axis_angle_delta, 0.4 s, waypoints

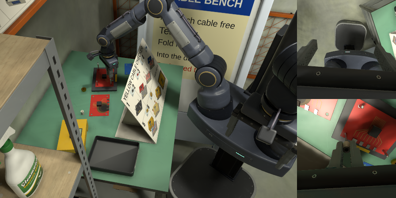R 209 -666 100, 0 0 -100, -24 -97 0, 12. L 437 90 510, 0 0 -100, 0 -100 0, 110. Base. Camera 828 98 987, -52 -42 -74, -66 75 4

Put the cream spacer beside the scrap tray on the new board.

right position: 0.0 0.1 -0.6; gripper: 0.0
left position: 0.0 0.0 0.0; rotation: 0.99 0.13 0.00 0.1
base: 0.0 0.0 0.0
